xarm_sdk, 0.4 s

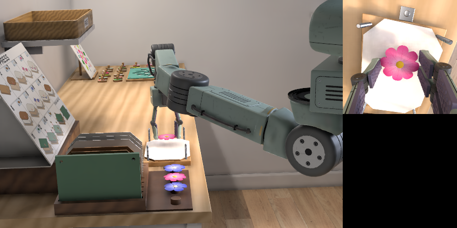R 782 -385 56, -1 0 -100, -80 -60 1, 57. Base. Camera -13 1129 587, 44 -86 -27, -89 -45 -3
arm.set_servo_cartesian([781.9, -385.0, 56.3, 179.6, 0.5, -53.0])
arm.set_gripper_position(402)
base.move(0.0, 0.0, 0.0)

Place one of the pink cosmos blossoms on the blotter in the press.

arm.set_servo_cartesian([785.0, -387.4, 34.8, 179.9, 0.1, -53.0])
arm.set_gripper_position(397)
base.move(0.2, 0.0, 0.0)
